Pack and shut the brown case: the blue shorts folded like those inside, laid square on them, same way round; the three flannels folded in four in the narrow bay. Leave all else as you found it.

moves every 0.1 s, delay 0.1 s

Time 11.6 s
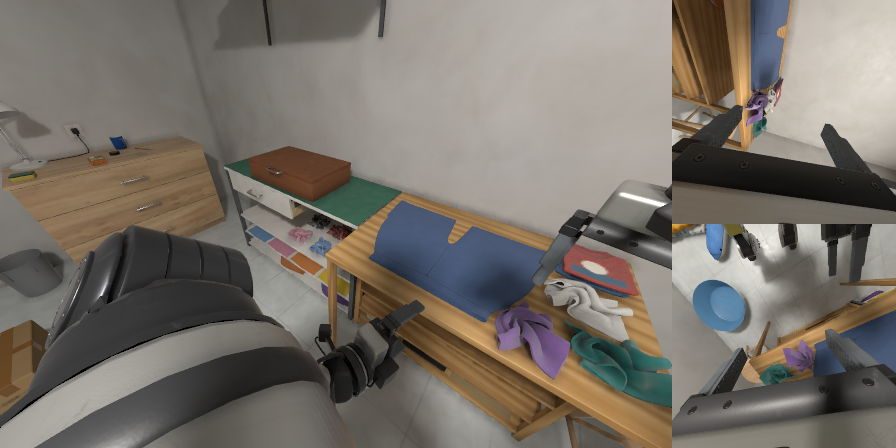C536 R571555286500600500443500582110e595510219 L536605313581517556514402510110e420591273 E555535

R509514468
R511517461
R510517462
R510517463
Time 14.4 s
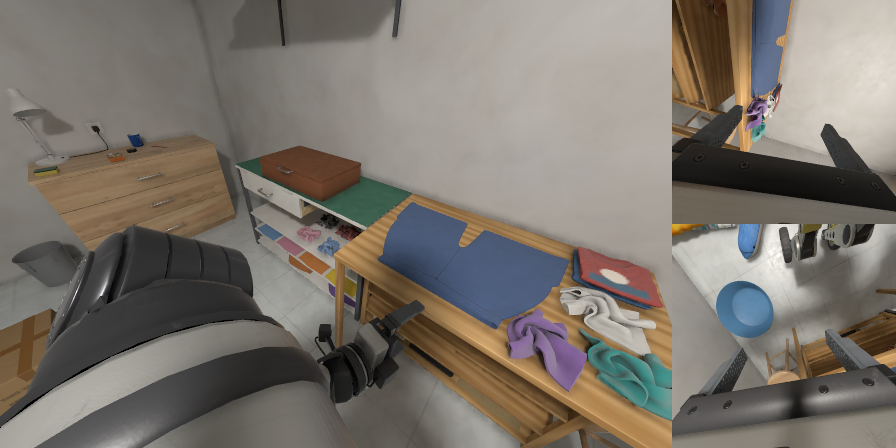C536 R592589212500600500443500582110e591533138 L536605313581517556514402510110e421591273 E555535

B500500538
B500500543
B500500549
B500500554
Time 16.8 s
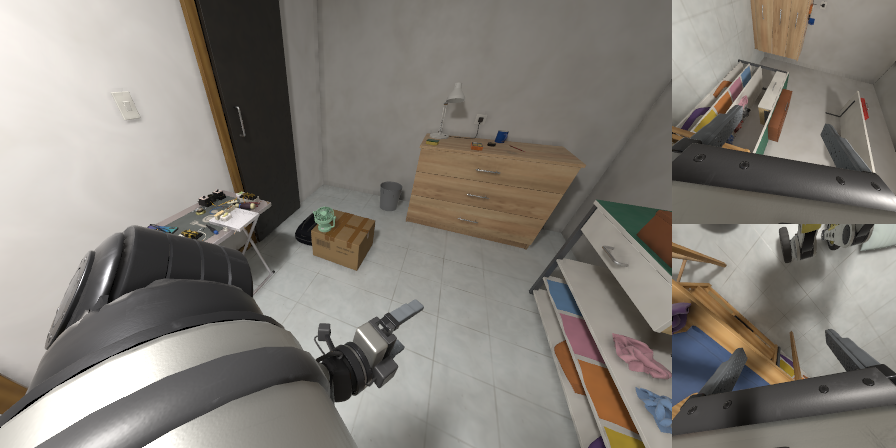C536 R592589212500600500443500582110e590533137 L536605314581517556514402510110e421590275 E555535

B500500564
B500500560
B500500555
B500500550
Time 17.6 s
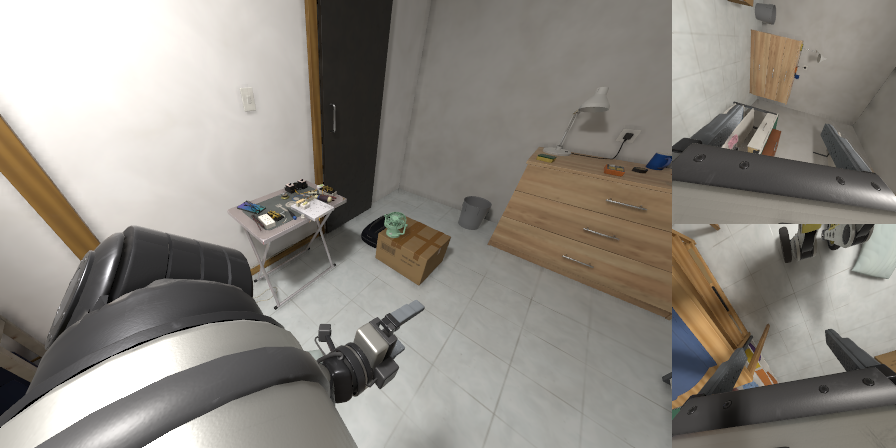C536 R592589212500600500443500582110e591533138 L536605313581517556514402510110e421591274 E555535

B500500523
B500500517
R500500499 B500500511
hold
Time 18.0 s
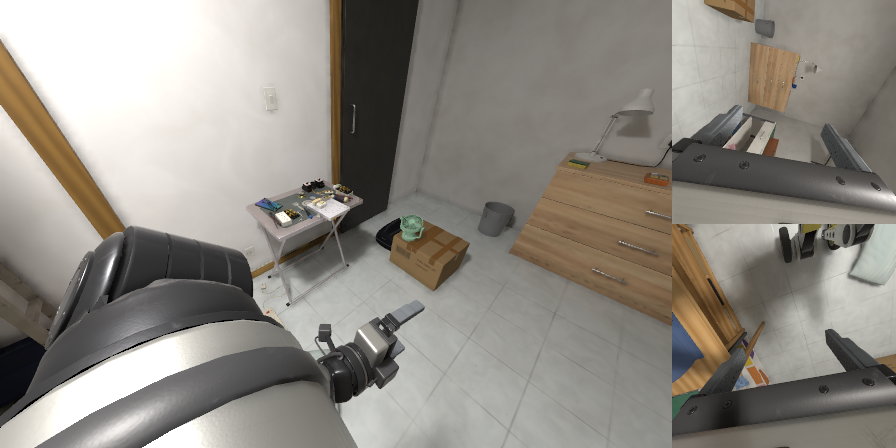C536 R592589212500600500443500582110e592533139 L536605313581517556514402510110e421591273 E555535

B503500501
B509500500
B517500500
R501500501 B525500500
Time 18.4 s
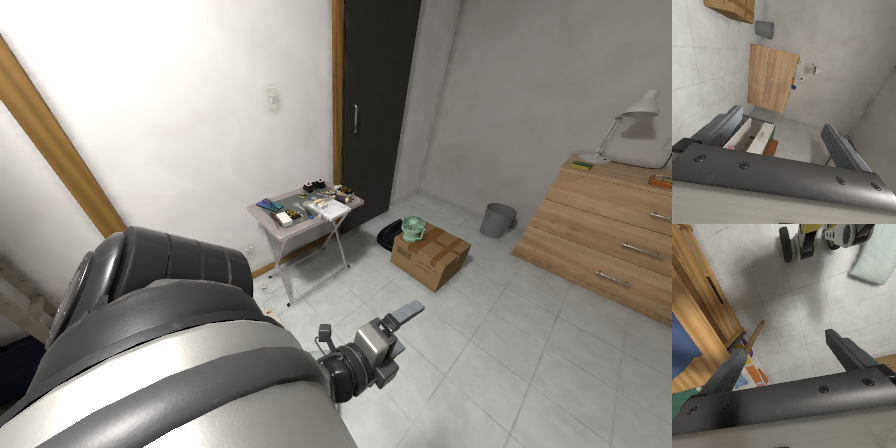C535 R592588212500600500443500582110e591534139 L536605313581517556514401510110e420591272 E555535

B532500500
B539500500
B545500500
B551500500
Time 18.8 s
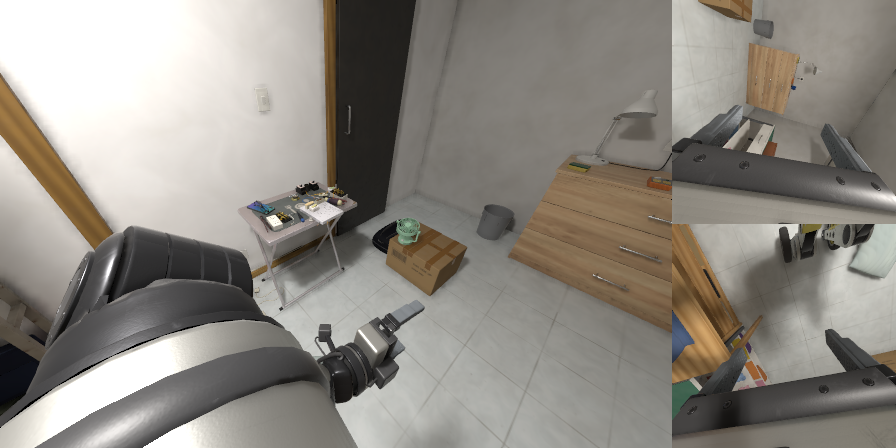C536 R592588212500600500443500582110e590533138 L536605313581517556514401510110e419591271 E555535

L501500500 B556500500
B560500500
B563500500
B566500500
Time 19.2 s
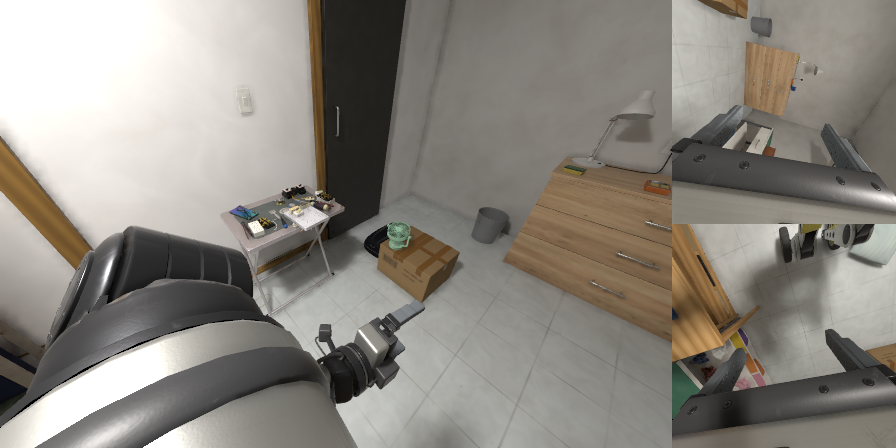C536 R592588212500600500443500582110e589533138 L536605313581517556514402510110e418591271 E555535

B568500500
B569500500
B569500500
B569500500
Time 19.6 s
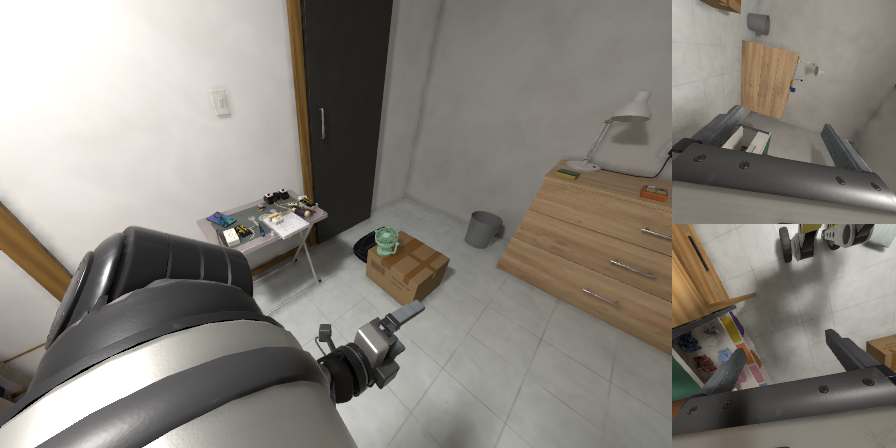C536 R592588212500600500443500582110e592533140 L536605313581517556514402510110e420591273 E555535

B567500500
B565500500
B562500499
B558500499
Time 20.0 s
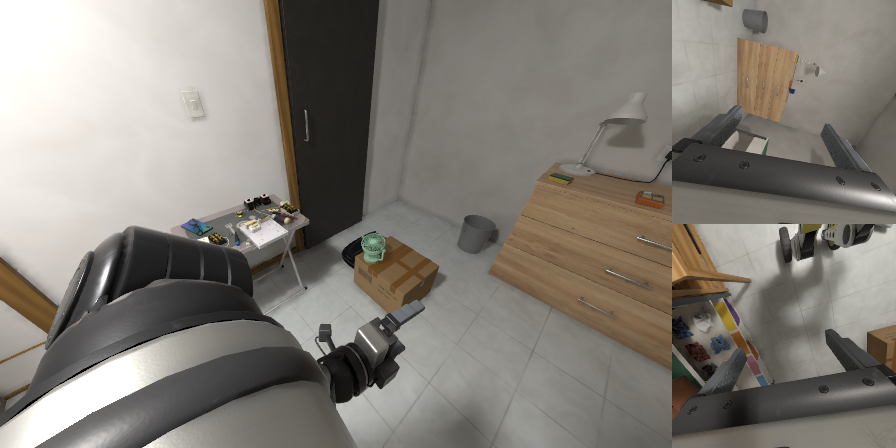C536 R592588212500600500443500582110e589533138 L536605313581517556514402510110e418591270 E555535

B554500500
B548500500
B542500500
B536500500
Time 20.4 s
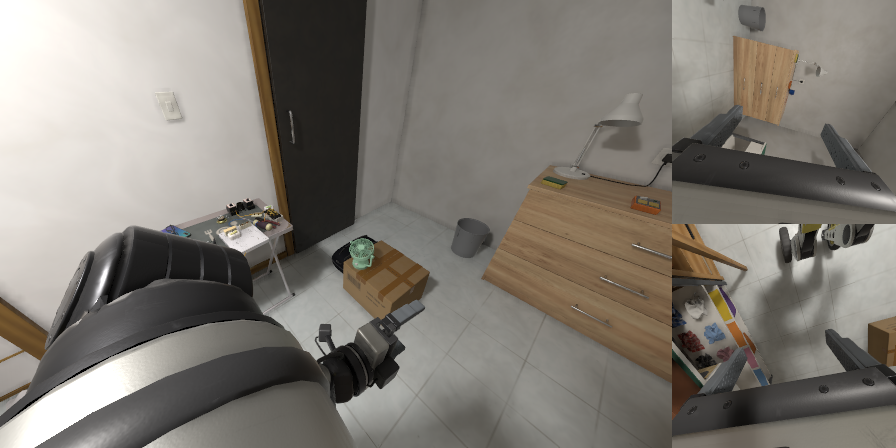C536 R592588212500600500443500582110e590533138 L536605313581518556514402510110e418591271 E555535

B529500500
B522500500
B514500500
B507500500
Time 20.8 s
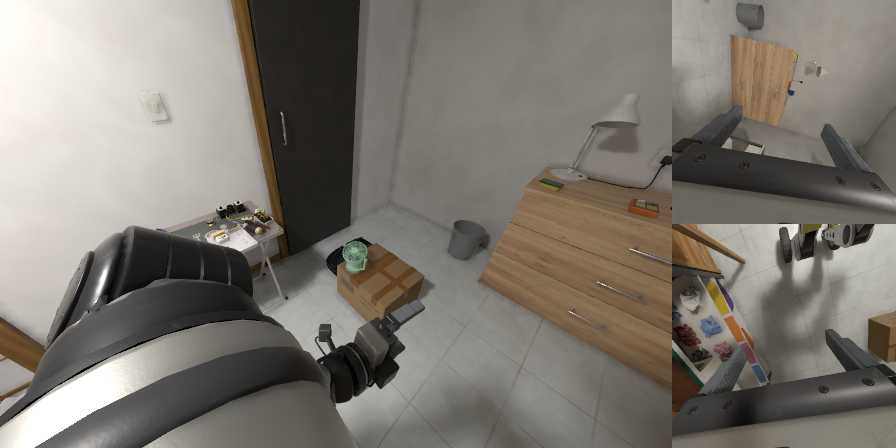C536 R592588212500600500443500582110e591533139 L536605313581517556514402510110e420591272 E555535

B503500497
B506500491
B512500483
B519500474
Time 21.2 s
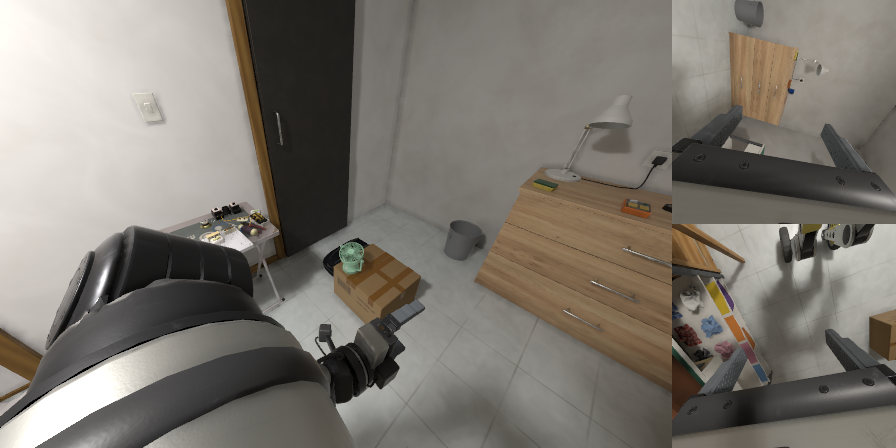C535 R592588212500600500443500582110e592533140 L536605313581517556514401510110e420591272 E555535

B524499466
L501500500 B529499458
B534498451
B538498445
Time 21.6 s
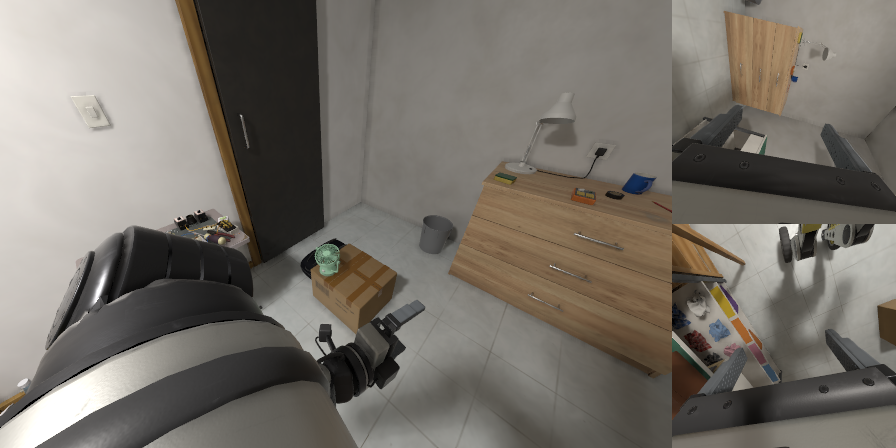C536 R592588212500600500443500582110e592533141 L537605313581517556514401510110e418591270 E555535

R501501499 L501501500 B542498440
R500500499 B545497434
B548497430
B551497426
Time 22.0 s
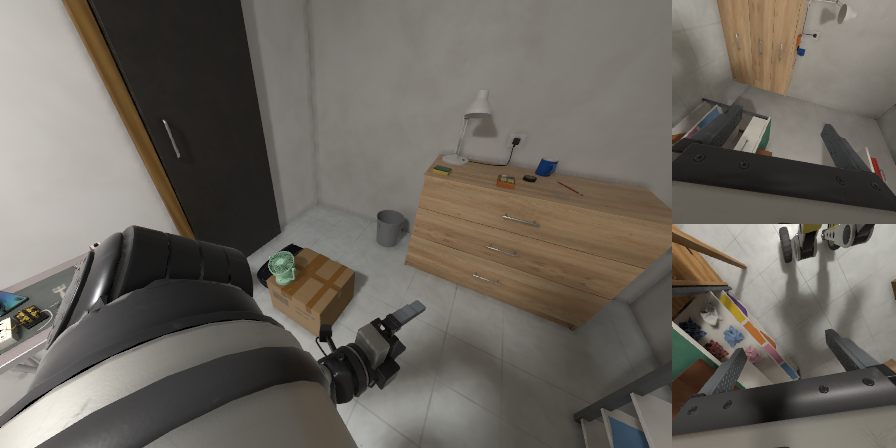C536 R592588211500600500443500582110e592533140 L537605313581517556514402510110e417591269 E555535

B553496423
B554496421
L501499499500501500500 B555496420
R500500499 B555496420
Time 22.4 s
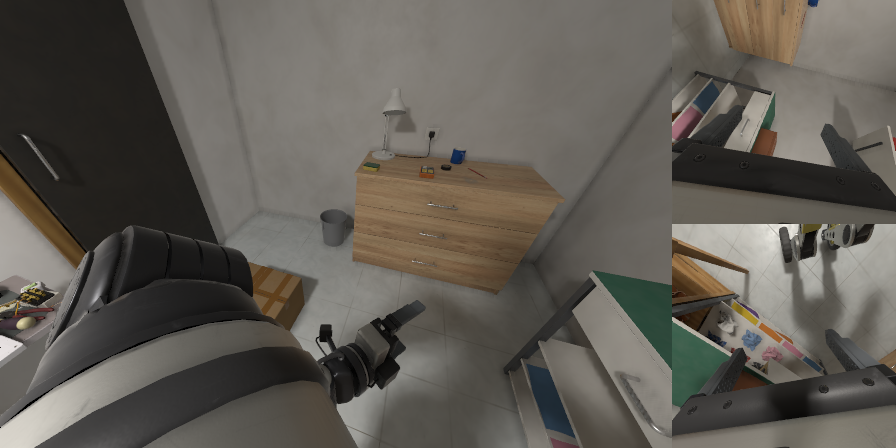C536 R592588211500600500443500582110e592533139 L537605313581517556514402510110e421591272 E555535

L500500500 B555496421
B554496422
B552496424
B550496427
